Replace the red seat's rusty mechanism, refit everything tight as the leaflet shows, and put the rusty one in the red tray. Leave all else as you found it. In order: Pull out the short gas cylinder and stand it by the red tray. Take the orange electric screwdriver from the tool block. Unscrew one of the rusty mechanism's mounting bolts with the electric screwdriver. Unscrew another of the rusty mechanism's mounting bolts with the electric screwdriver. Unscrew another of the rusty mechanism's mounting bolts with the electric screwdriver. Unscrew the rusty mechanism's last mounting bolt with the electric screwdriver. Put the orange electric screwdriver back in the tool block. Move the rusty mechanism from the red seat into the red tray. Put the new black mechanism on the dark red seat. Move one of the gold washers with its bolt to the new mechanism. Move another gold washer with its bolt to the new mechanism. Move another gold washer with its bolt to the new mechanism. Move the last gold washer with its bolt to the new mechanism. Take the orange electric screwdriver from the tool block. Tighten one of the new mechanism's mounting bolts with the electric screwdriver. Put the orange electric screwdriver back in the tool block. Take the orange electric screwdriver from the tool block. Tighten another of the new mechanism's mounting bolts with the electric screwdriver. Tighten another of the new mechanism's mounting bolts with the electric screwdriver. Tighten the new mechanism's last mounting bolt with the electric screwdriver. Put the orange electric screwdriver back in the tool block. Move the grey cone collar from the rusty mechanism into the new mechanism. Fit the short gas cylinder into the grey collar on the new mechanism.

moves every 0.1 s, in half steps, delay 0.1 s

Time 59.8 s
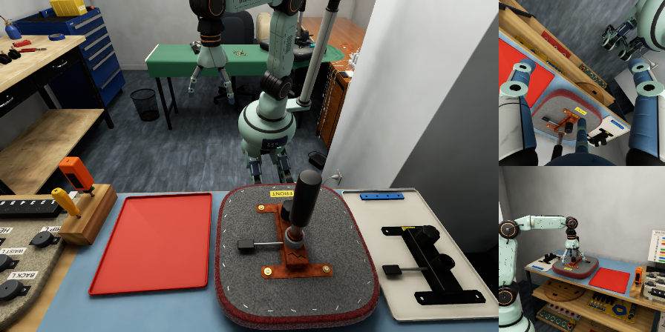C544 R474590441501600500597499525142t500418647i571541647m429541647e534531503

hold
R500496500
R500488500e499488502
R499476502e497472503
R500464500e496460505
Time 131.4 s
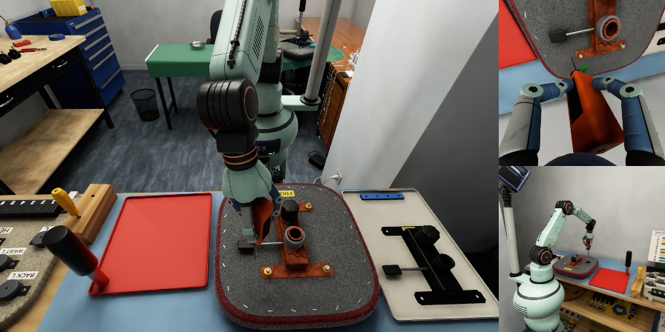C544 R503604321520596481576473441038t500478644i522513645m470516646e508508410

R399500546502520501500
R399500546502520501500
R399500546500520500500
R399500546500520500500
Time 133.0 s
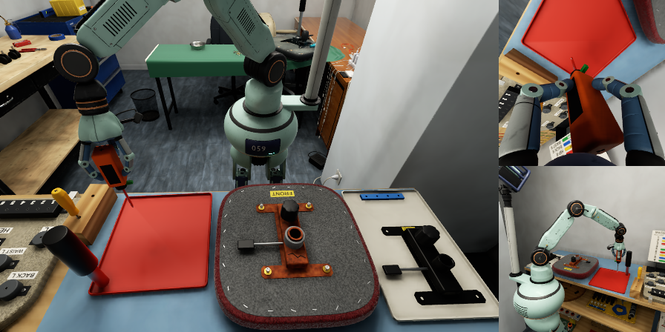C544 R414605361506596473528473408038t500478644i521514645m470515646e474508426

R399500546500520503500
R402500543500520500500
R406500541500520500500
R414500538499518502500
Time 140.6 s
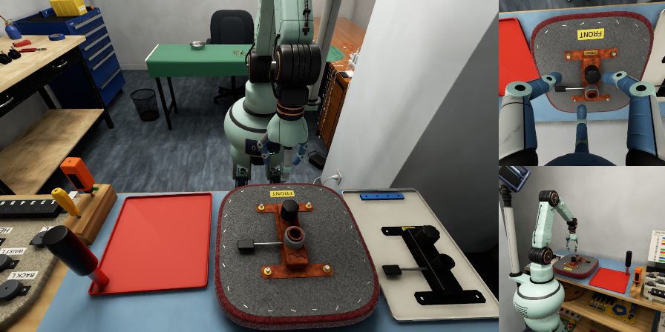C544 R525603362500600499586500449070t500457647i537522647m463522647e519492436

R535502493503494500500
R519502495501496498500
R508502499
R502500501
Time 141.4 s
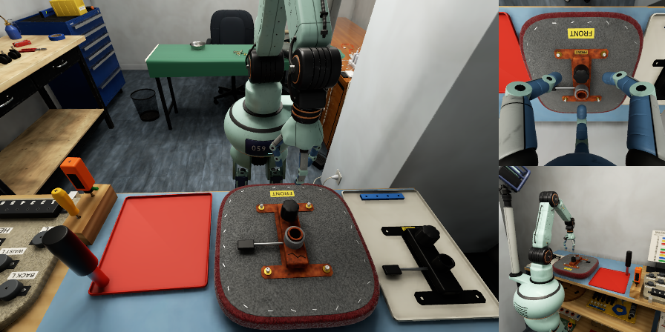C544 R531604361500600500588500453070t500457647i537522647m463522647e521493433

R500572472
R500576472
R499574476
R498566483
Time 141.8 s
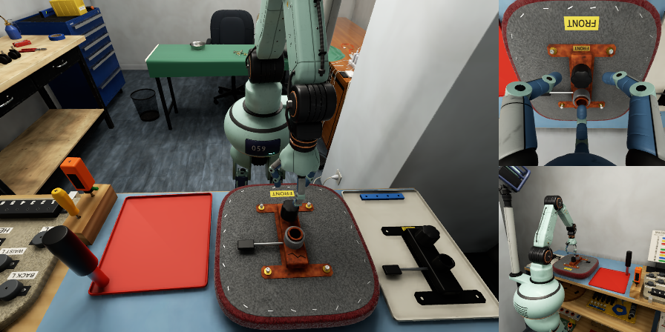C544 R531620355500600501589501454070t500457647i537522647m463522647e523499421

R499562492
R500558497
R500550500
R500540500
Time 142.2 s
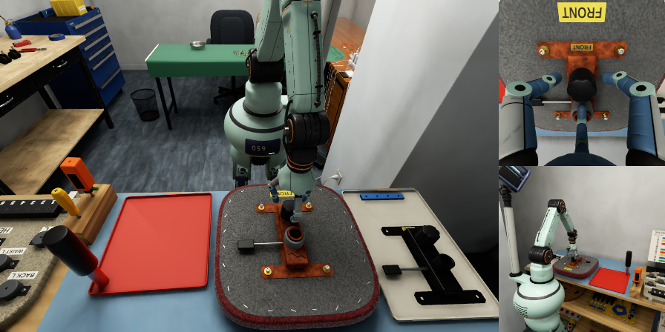C544 R531633353500600501589500454070t500457647i537522647m463522647e524506412

R500522500
hold
hold
R500500500m499501500
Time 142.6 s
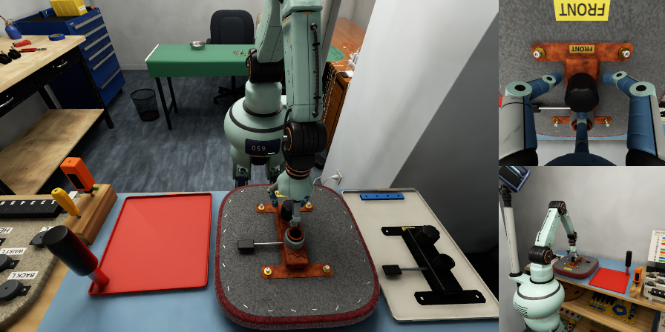C544 R531637353500600500589500454069t500457647i537522647m464521646e524508409

Rt500505500i496497500m504498500
hold
Rt500505500i496497500
Rt500506500i495497500m504498500
Rt500506500i495497500m504498500
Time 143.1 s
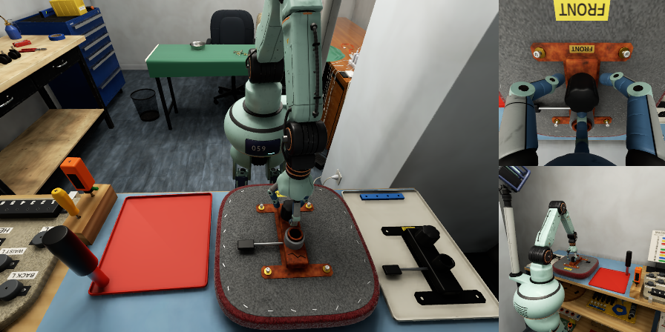C544 R531637353500600500589500454060t500462647i533519647m467519646e524508409

Rt500506500i495497500m504498500
Rt500506500i495497500m504497500
Rt500506500i495497500m504497500
Rt500506500i495497500m500499500
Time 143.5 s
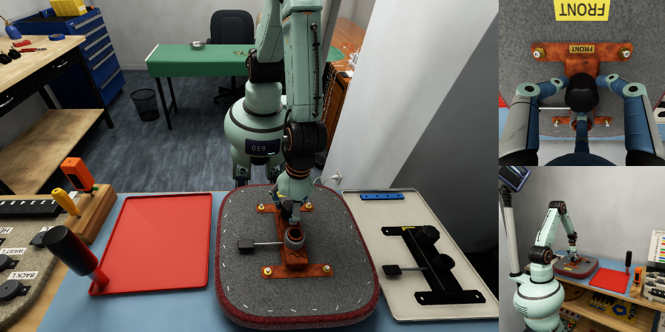C544 R531637353500600500589500454047t500470647i527516647m471517647e524508409

Rt500500499i495497500
Rt500511496i487493495m513492496
Rt500521491i476486487m526485488
R500500500498498499500t500529486i468481479m535480480
R500498500490498499500
R502496501483500499500m533481481
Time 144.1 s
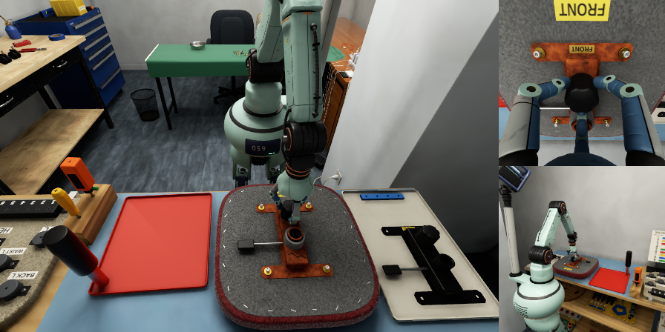C544 R531637353500600500589500454042t500472646i524514647m473516646e524508409

R502494501480500499500t500527487
R502492501480500499500
R500490500480500499500
R499490502481500497500m534481479
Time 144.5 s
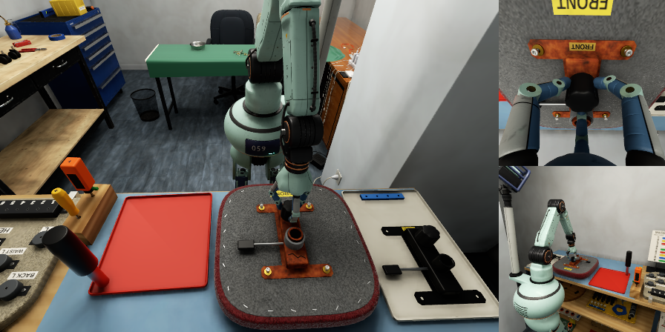C544 R531637353500599488589494455042t500473646i524515646m472516647e524505413

R500488503483500499500
R500486503484500500500
R502486501487500500500
R500486503491500498500
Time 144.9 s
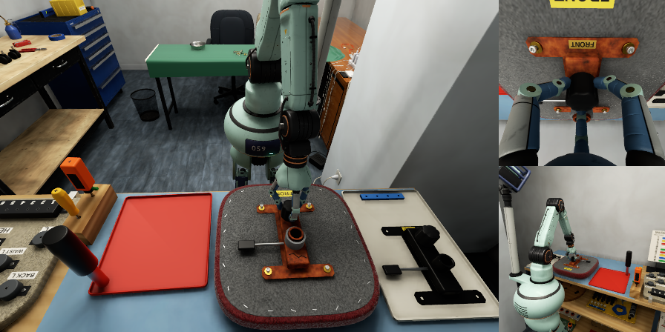C544 R531636353501597477589489456042t500473646i524514646m472515647e524503416

R499486502
R497486500
R499480502494500501500m536482479
R500478500
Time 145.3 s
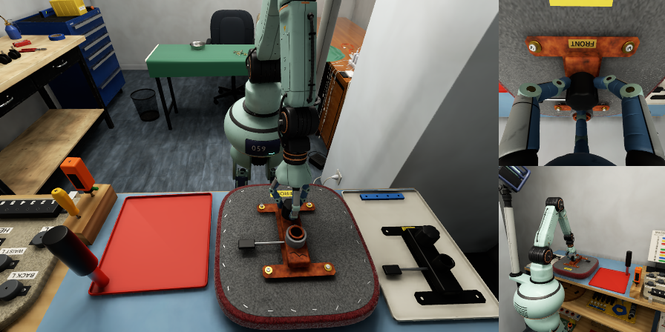C544 R531635353502597475589487456042t500473646i524514646m472515647e523502417

R500474500494500501500
R499468502
R499460502494500501500
R499458502
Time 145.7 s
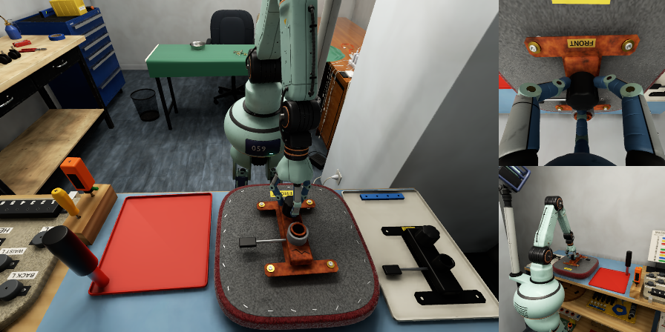C544 R531631353501597474589487456042t500473646i525514646m473516647e523500421

R499472502
R499486502
hold
hold
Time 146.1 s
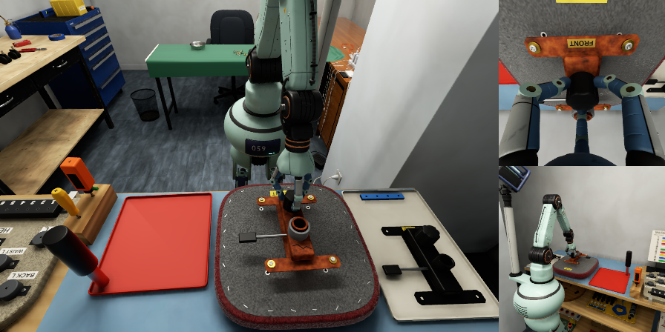C544 R531626353501596473589487456042t500473646i525514646m473516648e522498424

hold
R474492507t500526488m535482477
R443494512
R416496516
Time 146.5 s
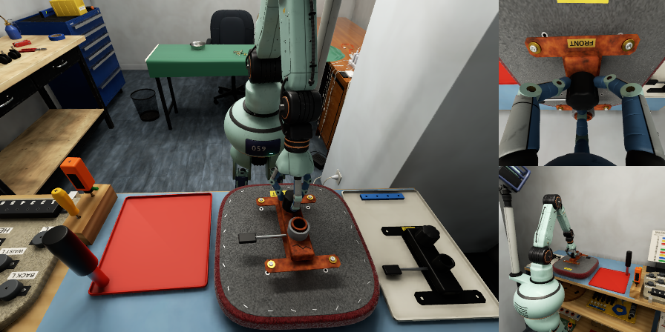C544 R530626353501596473589487456042t500473646i525513646m473516647e522498424

R407496518i466483480m533480478
R401496519
R398496519497500503500
R395496519
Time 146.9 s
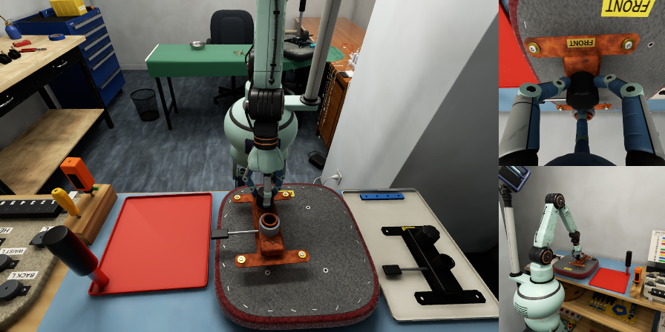C544 R510626357502596473589486456042t500473646i525514646m473516647e514497426

R397496521499502502500
R397496521
R401496519
R398496519
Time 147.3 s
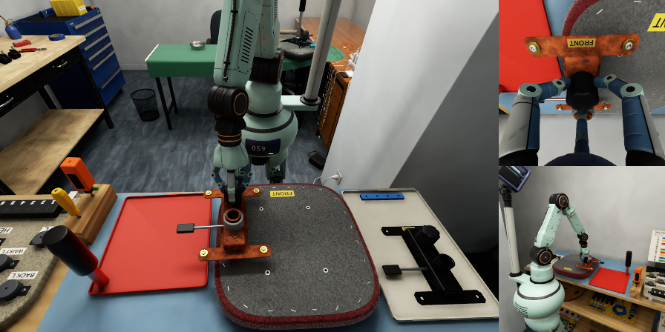C544 R488627361502597474589486456042t500473646i525514646m473516647e505497427

R398498519499500502500
R398496519
R400498520
R404512519t500525489i467484481m535481477
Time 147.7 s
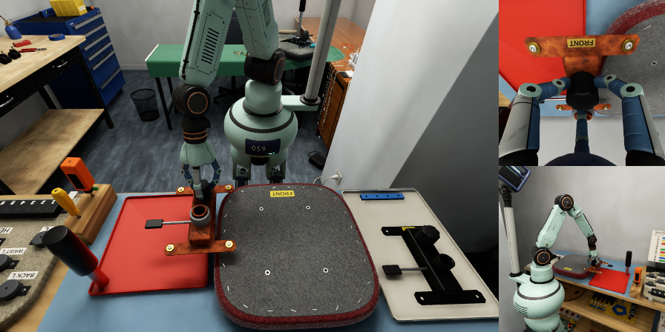C544 R465628365502597475589487456042t500473646i525514646m473516647e495499426

R411528517
R429542514
R448548509499500502500
R465542507
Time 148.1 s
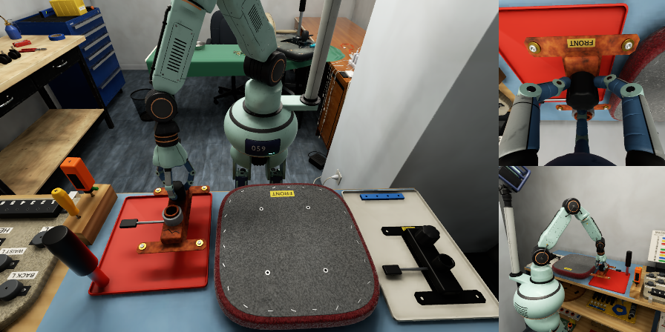C544 R446635369502597475589486456042t500473646i525514646m473516647e483506423

R478528505
R489510504
hold
hold
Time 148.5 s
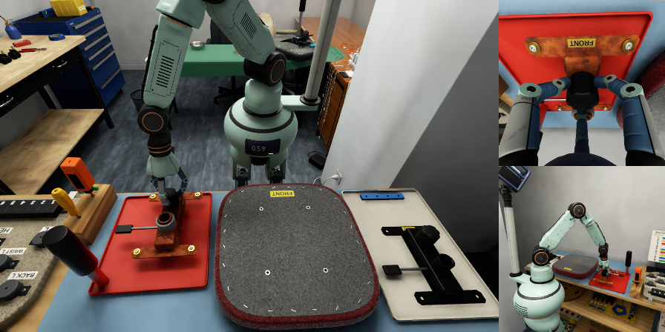C544 R440643370502597476589487456042t500473646i525514646m473516647e476512419

hold
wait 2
R500490500
hold
R500490500
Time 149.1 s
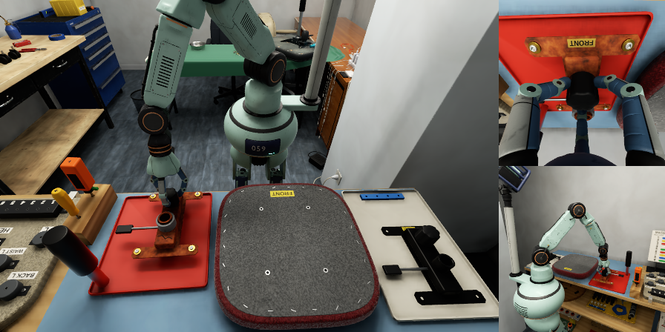C544 R441643370502597476589487456042t500473646i525514646m473516647e477511419

hold
hold
Ri466484481m535480476
R502494488494500501500
R503500469
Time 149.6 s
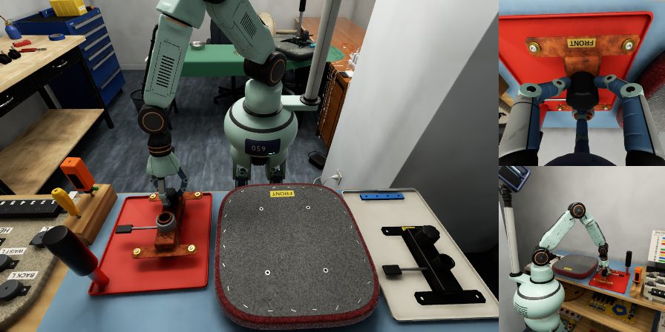C544 R441643370502597476589487456042t500473646i525514646m473516647e477511420

R503504456496500502500
R503506453
R502506463494502501500
R501508483
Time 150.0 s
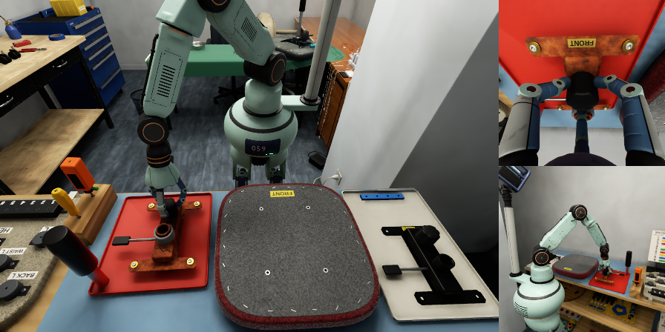C544 R441646360501597475589488456042t500473646i525514646m473516647e477515415

R501506496
R500498500496500502500
hold
hold
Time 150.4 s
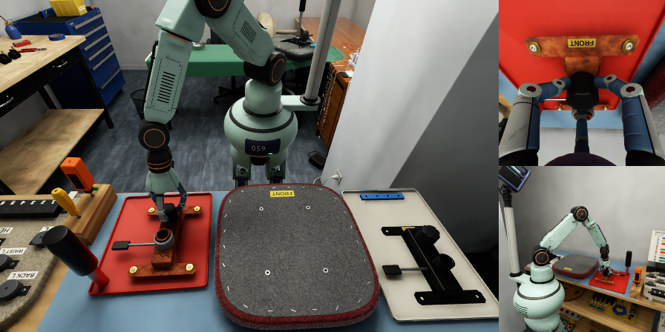C544 R441648359500597475589488455042t500473646i525514646m473516647e476517413

hold
hold
R500492500
R500494500t500524490m536481475
R500496500496498499500
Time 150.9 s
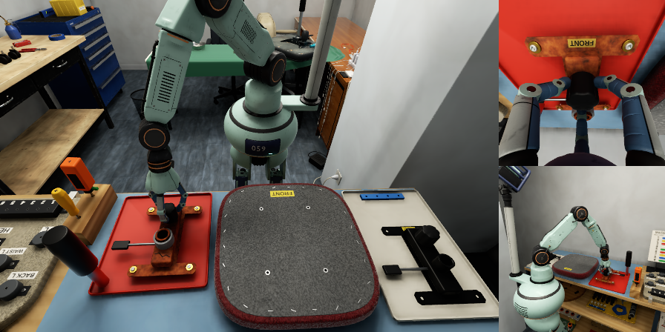C544 R441648359500597475589488455042t500473646i525514646m473516647e476517413

R499498502
R499498502496498499500
R500498500
R500496500
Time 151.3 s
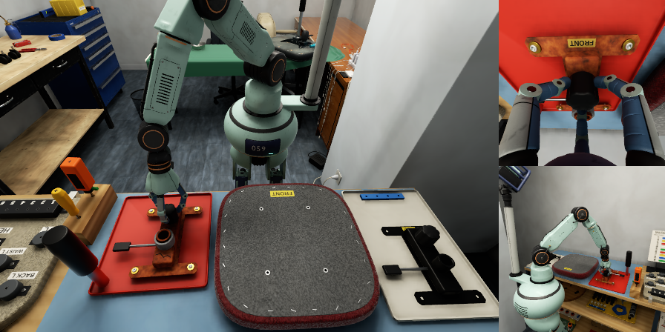C544 R441650359501597474589488456042t500473646i525514646m473516647e475518412

R500496500
R500498500
R500498500
R500498500
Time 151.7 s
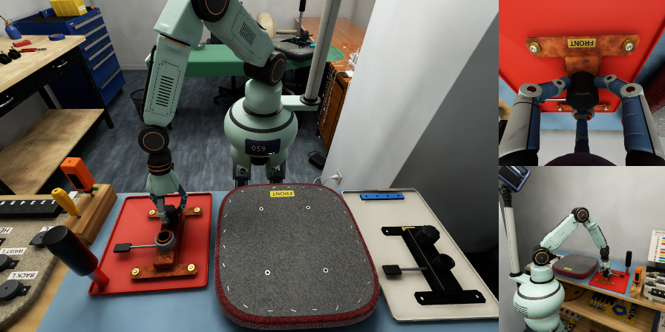C544 R441651359501597474589487457042t500473646i525514646m473516647e475519412

R500498500
R500498500
R500498500
R500498500
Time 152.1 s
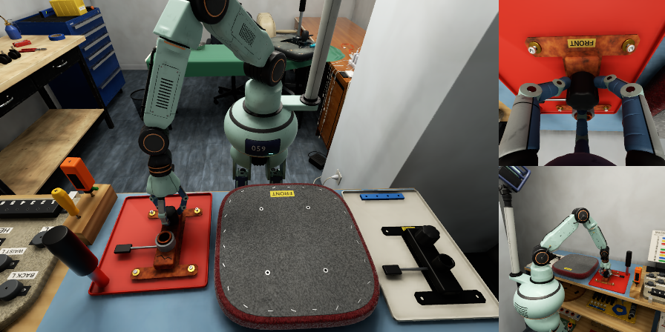C544 R441652359501597474589487456042t500473646i525514646m473516647e474520411

R500498500i466485481m536481474
R500498500
hold
hold
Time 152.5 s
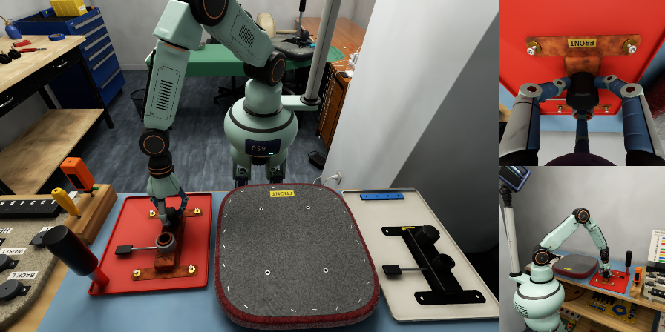C544 R441653359501597474589488457042t500473646i524515646m473516647e474521411

R500494500
R500490500
R500488500
R501486498
R501486498
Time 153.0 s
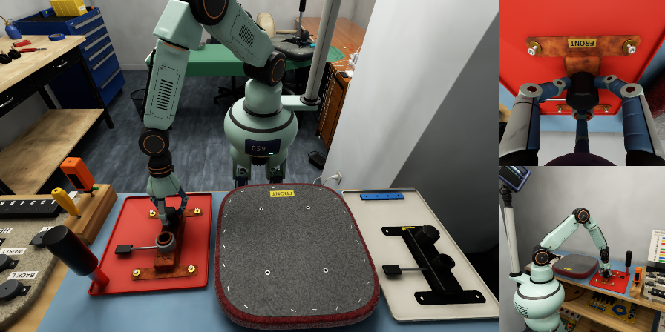C544 R441653359501597475589488457042t500473646i525515646m473516647e474520411

R500484500
R500484500
R500482500
R500482500
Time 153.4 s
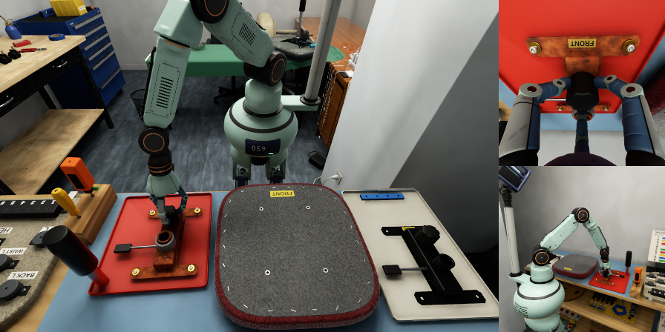C544 R441651359501597474589488457042t500473646i525515646m473516647e475519412

R498482499
R500482500
R500480500
R500480503
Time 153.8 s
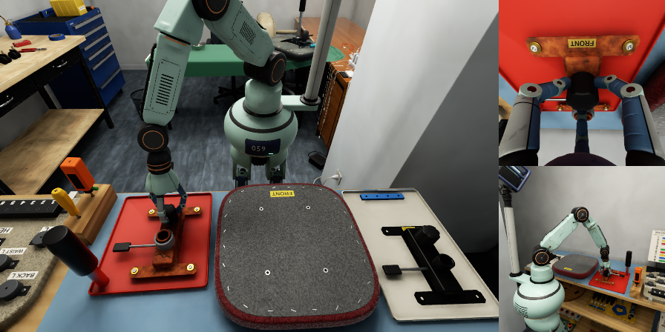C544 R441649359501597474589488456042t500473646i525515646m473516647e475518412

R501482506
R500486516
R501490524
R499490526
